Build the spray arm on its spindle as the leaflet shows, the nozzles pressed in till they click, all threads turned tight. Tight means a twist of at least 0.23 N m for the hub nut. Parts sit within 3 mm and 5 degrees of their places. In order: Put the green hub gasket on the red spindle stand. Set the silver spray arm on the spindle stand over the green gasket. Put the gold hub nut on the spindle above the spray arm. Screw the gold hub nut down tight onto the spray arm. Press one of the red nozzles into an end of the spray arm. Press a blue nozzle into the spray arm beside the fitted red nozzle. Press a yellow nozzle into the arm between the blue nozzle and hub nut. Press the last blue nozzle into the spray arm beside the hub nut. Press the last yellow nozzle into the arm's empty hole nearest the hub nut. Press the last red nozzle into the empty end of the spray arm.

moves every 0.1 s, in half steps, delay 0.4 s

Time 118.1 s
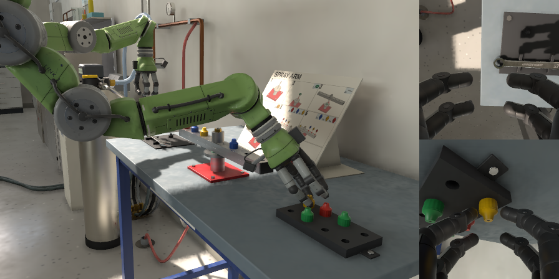C514 R556572427562577482528500596022t518482646i518519646m482519647r482481646e443528416 L440543605500600499550499413034t519525630i518475631m482475630r482525630e397491542

Rt500532481i500457471m500469477r500531478
R499490498t500533481i500456470m500469477r500532478
R497478500t500532481
R497464500
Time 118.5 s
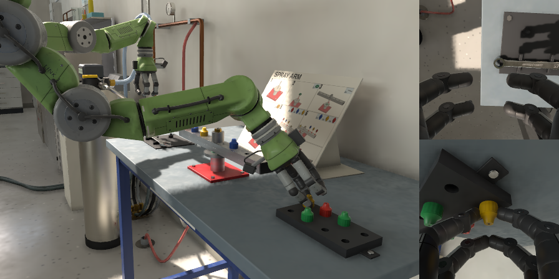C514 R556572427562577482528500596015t518484645i518516645m482504641r482494641e443528416 L440543605500600499550499413034t519525630i518475631m482475630r482525630e397491542

R497454502
R487436512
R474424526
R456426549
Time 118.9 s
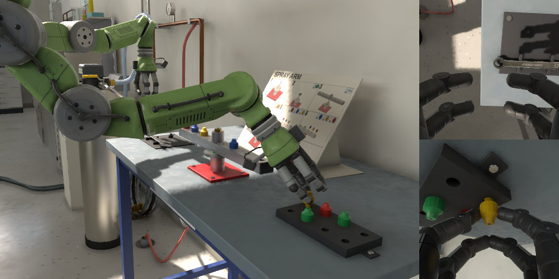C514 R556569427562577482528500596015t518485645i518516645m482504641r482495641e443528416 L440543605500600499550499413034t519525630i518475631m482475630r482525630e397491542

R440438568
R430452580
R426466585
R429484583
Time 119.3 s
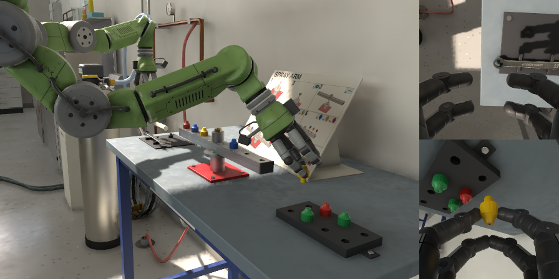C514 R552555431562576483527500596015t518485645i518516645m482504641r482495641e442527417 L440543605500600499550499413034t519525630i518475631m482475630r482525630e397491542

R436498578
R448506562
R463510544
R478516524
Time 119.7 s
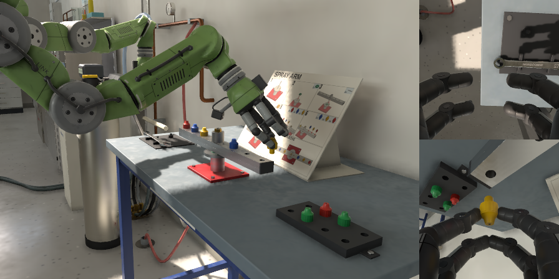C514 R537546449562576483527500596015t518485645i518516645m482504641r482495641e437526421 L440543605500600499550499413034t519525630i518475631m482475630r482525630e397491542

R489518508
R497512500
hold
hold
